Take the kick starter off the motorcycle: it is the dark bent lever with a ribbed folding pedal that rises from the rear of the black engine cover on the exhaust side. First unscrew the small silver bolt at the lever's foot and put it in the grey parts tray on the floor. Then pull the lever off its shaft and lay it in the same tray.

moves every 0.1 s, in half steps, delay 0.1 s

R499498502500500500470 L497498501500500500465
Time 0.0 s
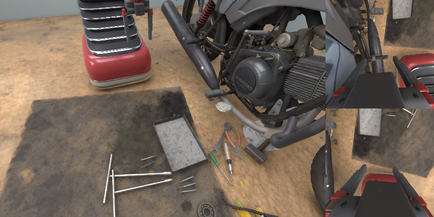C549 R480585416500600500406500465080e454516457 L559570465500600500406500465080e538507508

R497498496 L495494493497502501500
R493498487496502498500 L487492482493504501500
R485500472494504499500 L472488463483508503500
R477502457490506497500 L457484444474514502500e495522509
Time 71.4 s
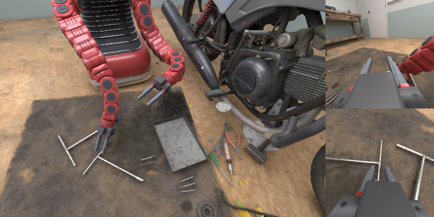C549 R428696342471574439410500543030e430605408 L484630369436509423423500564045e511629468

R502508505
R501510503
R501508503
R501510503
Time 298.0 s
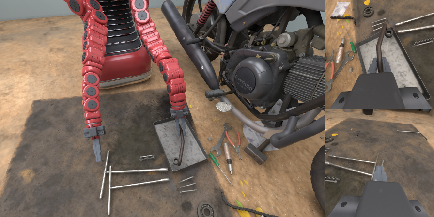C549 R439673321521553418403500475000e423612421 L532676356517582446402516493015e502613440

L491502500496498494500
L489500499497498492500
L490498497497498492500
L491498495497498492500
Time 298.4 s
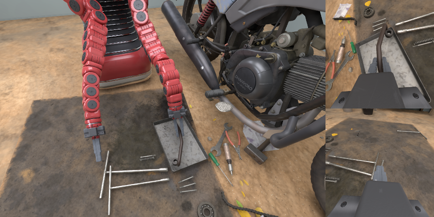C549 R439673321521553418403500475000e423612421 L530678356522580444403521491015e498616441

L493500496496498494500
L494502499496498494500
L494504499
L496506500
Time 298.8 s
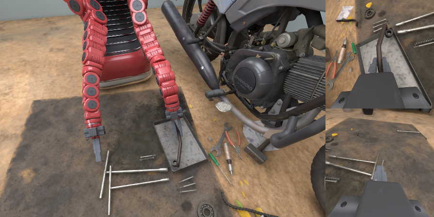C549 R439673321521553418403500475000e423612421 L529679355526578443404524490015e495617441

L498506499
L498506499
L499504497
L499504497
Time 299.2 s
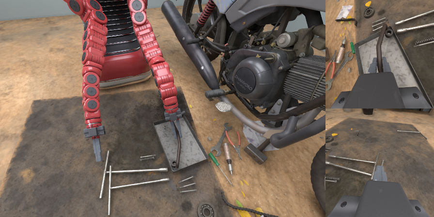C549 R439673321521553418403500475000e423612421 L529681355527578443404525489015e494618441

L497504496
L496504498
L496504498
hold
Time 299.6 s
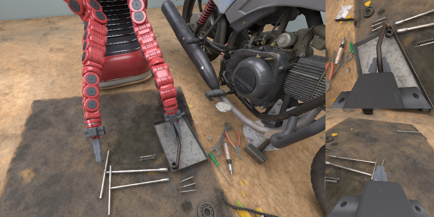C549 R439673321521553418403500475000e423612421 L528683354527578443404525489015e494617439

L498498499
hold
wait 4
L500498500496500500500
L499500502493502501500
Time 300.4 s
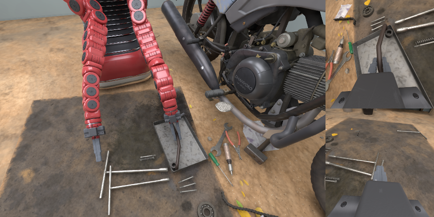C549 R439673321521553418403500475000e423613421 L528684354527578443404525489015e494617439

L501502503493502501500
L501502503495500502500
L501504503495500502500
L500504504492500503500
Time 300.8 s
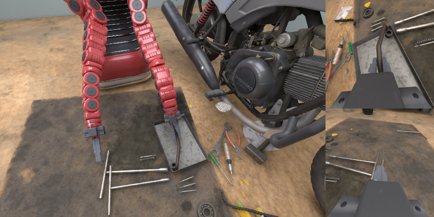C549 R439673321521553418403500476000e423613421 L528685354526576441404524489015e494619440

L501502503492500503500
L500494500500500500500
hold
hold
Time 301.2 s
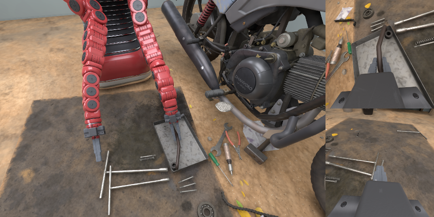C549 R439673321521553418403500475000e423613421 L528686355525575439403523488015e495620442

hold
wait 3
L500492500
L500488500
L500484500498500499500
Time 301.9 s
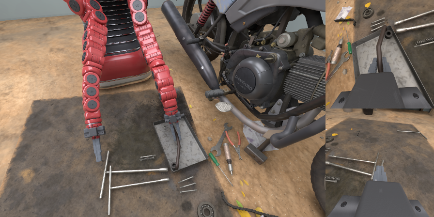C549 R439673321521553418403500475000e423613421 L528685355525575439403523488015e495620442

L498482499
L499482502496500500500
L500484500
L501484498495498502500
